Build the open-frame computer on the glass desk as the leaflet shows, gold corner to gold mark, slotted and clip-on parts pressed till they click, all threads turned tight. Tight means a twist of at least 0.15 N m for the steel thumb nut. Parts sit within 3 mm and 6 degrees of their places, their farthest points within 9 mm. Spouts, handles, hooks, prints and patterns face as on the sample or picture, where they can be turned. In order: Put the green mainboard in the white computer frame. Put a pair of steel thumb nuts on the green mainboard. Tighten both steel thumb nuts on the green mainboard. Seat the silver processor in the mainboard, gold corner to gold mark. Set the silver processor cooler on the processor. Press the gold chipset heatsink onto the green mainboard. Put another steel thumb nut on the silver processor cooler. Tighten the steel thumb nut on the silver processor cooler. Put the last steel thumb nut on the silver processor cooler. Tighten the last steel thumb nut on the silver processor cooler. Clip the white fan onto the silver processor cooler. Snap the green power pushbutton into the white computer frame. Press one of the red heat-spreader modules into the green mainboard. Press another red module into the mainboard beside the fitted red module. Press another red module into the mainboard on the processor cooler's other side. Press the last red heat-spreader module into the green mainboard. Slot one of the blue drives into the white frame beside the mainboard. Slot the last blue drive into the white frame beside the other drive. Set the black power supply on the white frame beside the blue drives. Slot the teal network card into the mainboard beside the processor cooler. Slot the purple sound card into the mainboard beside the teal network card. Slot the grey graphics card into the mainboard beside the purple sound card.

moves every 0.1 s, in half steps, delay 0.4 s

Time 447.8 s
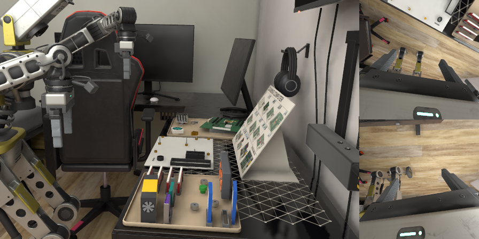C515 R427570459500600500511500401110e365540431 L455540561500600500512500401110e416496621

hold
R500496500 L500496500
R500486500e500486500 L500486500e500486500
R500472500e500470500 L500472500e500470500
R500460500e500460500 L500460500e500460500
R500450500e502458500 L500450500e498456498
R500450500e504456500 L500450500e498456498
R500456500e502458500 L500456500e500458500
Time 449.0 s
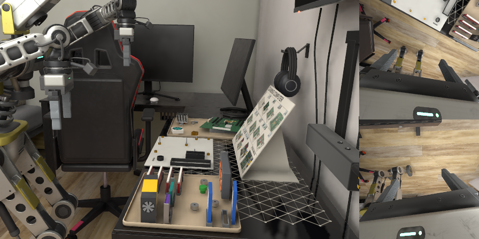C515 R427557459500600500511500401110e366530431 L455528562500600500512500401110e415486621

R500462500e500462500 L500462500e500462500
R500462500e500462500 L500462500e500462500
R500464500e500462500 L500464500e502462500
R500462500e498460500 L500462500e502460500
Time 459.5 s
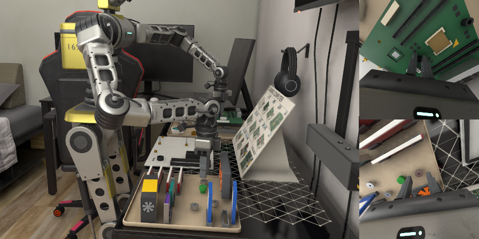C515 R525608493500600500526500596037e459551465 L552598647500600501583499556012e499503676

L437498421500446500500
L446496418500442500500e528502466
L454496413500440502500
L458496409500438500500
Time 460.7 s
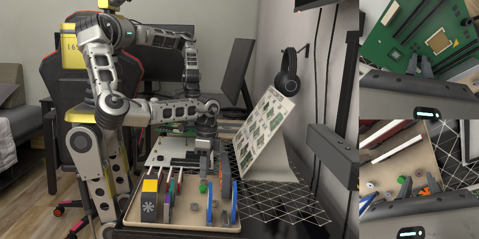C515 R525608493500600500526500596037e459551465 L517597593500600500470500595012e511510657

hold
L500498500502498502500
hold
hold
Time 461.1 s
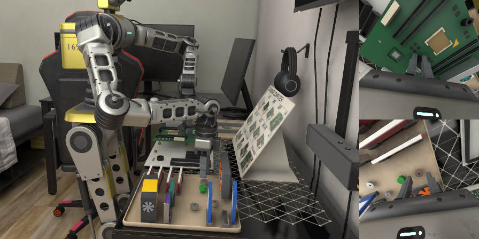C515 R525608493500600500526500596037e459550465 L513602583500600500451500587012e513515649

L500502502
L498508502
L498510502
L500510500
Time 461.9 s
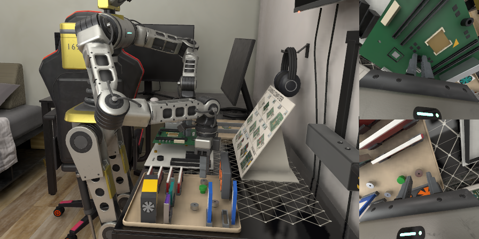C515 R525608493500600500526500596037e458551465 L513604584500600500450500587012e513517648

L498520500
L498518500
L500514500
L500510500
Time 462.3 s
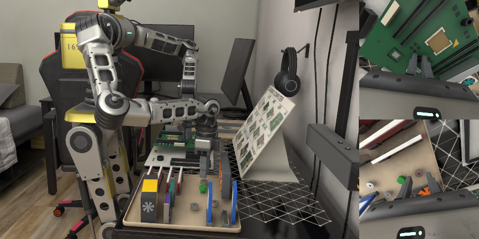C515 R525608493500600500526500596037e458551465 L513607584500600500450500587012e513519647

L500504500
hold
hold
L498502500500500500510
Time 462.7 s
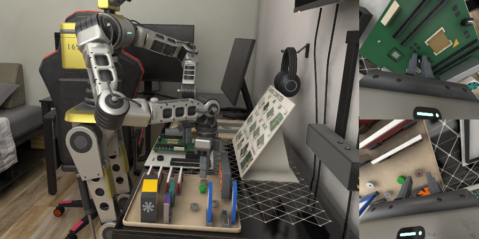C515 R525608493500600500526500596037e458551465 L513612584500600500450500586012e512521647

L498502500500500500509
hold
hold
L500492500
L500478500
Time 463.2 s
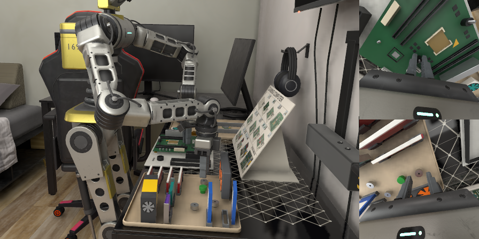C515 R525608493500600500526500596037e458550465 L513612584500600500450500587021e512522646

L502456502
L502430502e507456515
L503422516e504444524
L503436540500502500500e493450544
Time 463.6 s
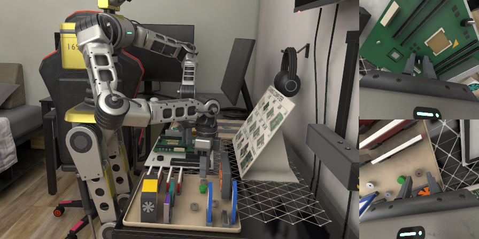C515 R525608493500600500526500596037e458551465 L512612583500600500450500587021e512522647

L507462571500502500512e475468572
L513488601500502500500e457476593
L516504621500504500500
L515508627
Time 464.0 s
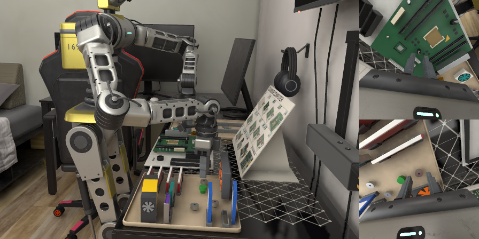C515 R525608493500600500526500596037e458550465 L513599585500600500450500586021e513513650

L515510629502504502500
L515512629e422484579
L517512630500504500500e421486567
L517512630e422488557
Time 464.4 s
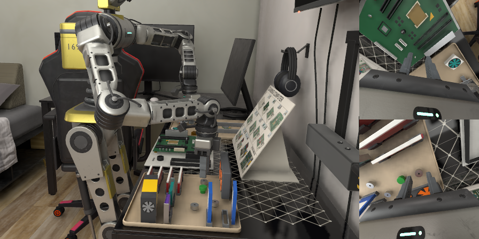C515 R525608493500600500526500596037e458551465 L515594605501600500452501588033e504507669

L515510627500504500500e425494547
L515510627e429504537
L515510627502504500500
L515510623502504500500
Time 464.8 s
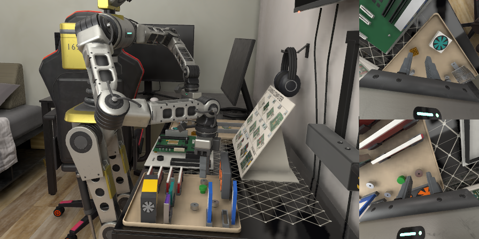C515 R525608493500600500526500596037e458551465 L518597633500600500454500589033e487504686

L513508601500504500500
L509506571
L505504540
L503502516
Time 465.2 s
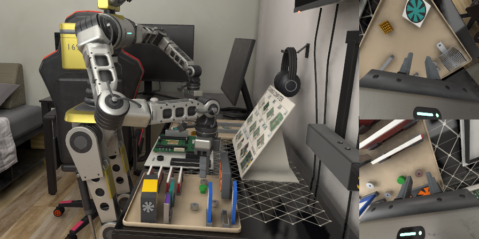C515 R525608493500600500526500596037e458551465 L521599661500600500456500590033e472504695

hold
hold
hold
hold
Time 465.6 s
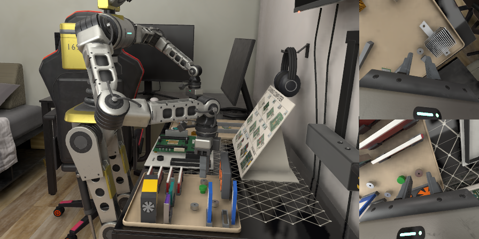C515 R525608493500600500526500596037e459551465 L523600677500600499457500590033e467504697

R500508500 L500508500
R498518500500498500500 L500520500
R498530500 L500538500502500498500
R500534500 L502552500
R500526500 L500554500
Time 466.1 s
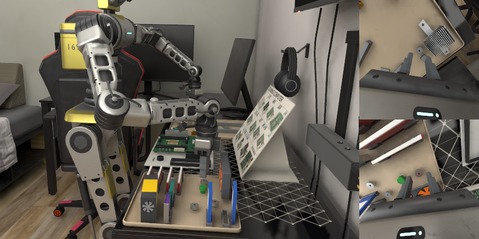C515 R525608493500600500526500596037e459551465 L523600678500600500457500590033e467504697

R500516500500500500463 L500548502
R500508500 L500532502
L500516500
L500506498
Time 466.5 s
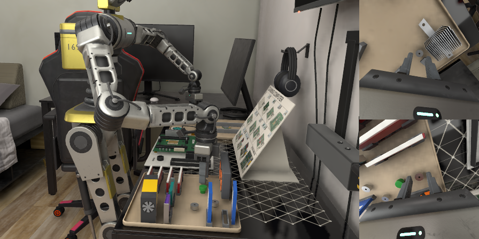C515 R525613493500600500525500597037e458552466 L523608678500600501457500590033e471506695

hold
L500500500
L500500500500500500467
hold
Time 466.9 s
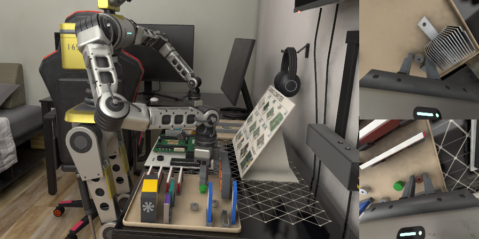C515 R525615493500600500525500597021e458552467 L523615678500600501457500590033e475509693

hold
hold
hold
hold
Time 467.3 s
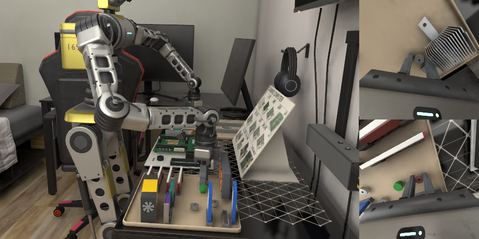C515 R525615493500600500525500597021e458552467 L523615678501600501457500590022e475509693

R500488500 L500486500
R500472502 L500470496
R501456518500494500500 L502454478500492500500
R497452538500486500500 L501450456500480500500e496482504
R495462570500474500500 L501464422500464502500e514486495
R493478596502466502500 L499480394500450502500e535498484
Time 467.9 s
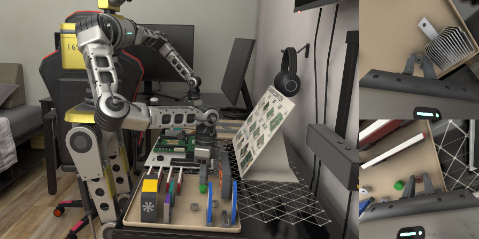C515 R525614493500600500526500597021e458552466 L523614678500600501457500590021e474509693

R494488612502460502500 L501490378500444500500e552506474
R494492618500458500500 L501492374500440500500e563508464
R494492620500458498500 L499494372498440500500
R494492620500458500500 L501496372498440500500
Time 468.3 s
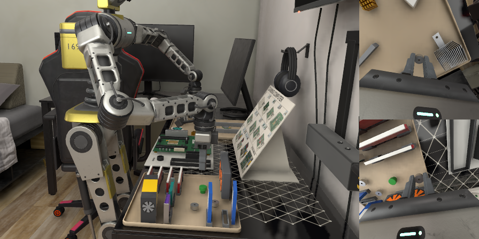C515 R524605504500600500512500599021e461551467 L523605665500600501441499580021e473506694

R492492620502456500500e552502564 L501494372500438500500
R492494618502458500500e554496564 L499494374500440500500
R492498608502462500500e554488560 L500498384498444500500
R493502594500466500500e548484554 L499504400498452502500
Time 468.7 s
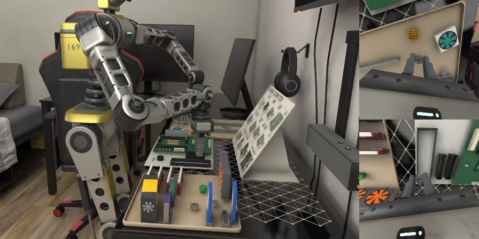C515 R522603530500600500481500598021e469555478 L524603638500600500412500548021e486508687

R498506562500478500500 L501508432500466500500
R498510532502488500500 L501510464500482500500
R499508512 L501506486498492500500
hold
